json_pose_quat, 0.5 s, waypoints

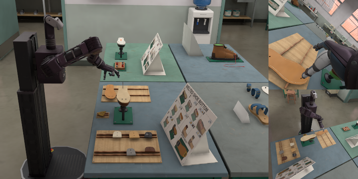R 435 69 145, 17 10 -98, 98 7 18, 81, tips 12 -10 103, 20 90 104, 6 90 105, -8 34 55, -18 33 50. Base. Camera 518 -1949 970, 4 91 -41, 100 -3 2
{"arm": {"position": [0.435, 0.069, 0.145], "rotation": [0.029, 0.675, 0.731, 0.093], "gripper": 0.081, "thumb": [0.012, -0.010, 0.103], "index": [0.020, 0.090, 0.104], "middle": [0.006, 0.090, 0.105], "ring": [-0.008, 0.034, 0.055], "little": [-0.018, 0.033, 0.050]}, "base": [0.000, 0.000, 0.000]}

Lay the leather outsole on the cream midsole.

{"arm": {"position": [0.422, 0.118, 0.061], "rotation": [0.002, 0.676, 0.737, 0.005], "ring": [-0.008, 0.035, 0.055]}}
